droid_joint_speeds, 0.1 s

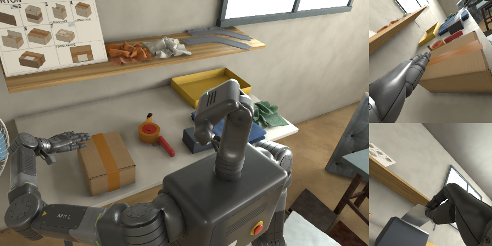R joints -19 -2 26 105 164 -39 -152, 393 -372 916, 98 -16 -11, 11 -1 99, 0, tips 14 42 124, 21 51 126, 4 54 125, -12 47 121, -27 49 109. L joints 67 38 -61 57 117 -64 -69, 601 197 924, 10 -29 -95, -30 90 -31, 30, tips 56 -104 74, 27 -143 97, 4 -153 102, -17 -142 101, -40 -123 85. Torso joints 309. Base. Camera -330 449 1805, 60 -53 -60, -60 -79 10

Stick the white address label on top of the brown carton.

[-0.03, 0.02, 0.00, 0.27, -0.06, 0.24, 0.11, 1.00, 0.000, 0.000, 0.000, 0.000, 0.000, 0.000, 0.000, 0.000, 0.000, 0.000, 0.000, 0.000, 0.000, 0.000, 0.000, 0.00, 0.00, 0.00, 0.00, 0.00, 0.00, 0.00, 0.69, 0.000, 0.000, 0.000, 0.000, 0.000, 0.000, 0.000, 0.000, 0.000, 0.000, 0.000, 0.000, 0.000, 0.000, 0.000, 0.001, 0.000, 0.000, 0.00]
